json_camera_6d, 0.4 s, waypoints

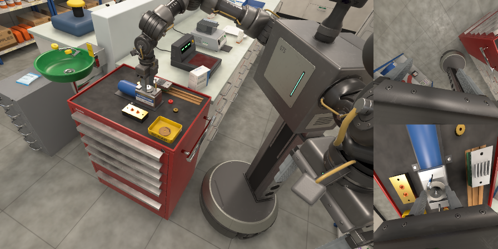R -181 -180 968, -10 69 72, 44 -61 65, 46. L 188 139 340, -10 69 72, -21 -72 66, 110. Camera 1576, 10 -69 -72
{"right": {"position": [-0.181, -0.180, 0.968], "rotation": [-0.891, -0.381, 0.246, 0.443, -0.614, 0.653], "gripper": 0.046}, "left": {"position": [0.188, 0.139, 0.340], "rotation": [-0.973, 0.085, -0.217, -0.210, -0.718, 0.663], "gripper": 0.110}}

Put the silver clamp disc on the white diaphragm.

{"right": {"position": [-0.178, -0.201, 0.947], "rotation": [-0.906, -0.358, 0.224, 0.411, -0.628, 0.661], "gripper": 0.037}, "left": {"position": [0.187, 0.139, 0.339], "rotation": [-0.973, 0.084, -0.217, -0.210, -0.718, 0.663], "gripper": 0.110}}
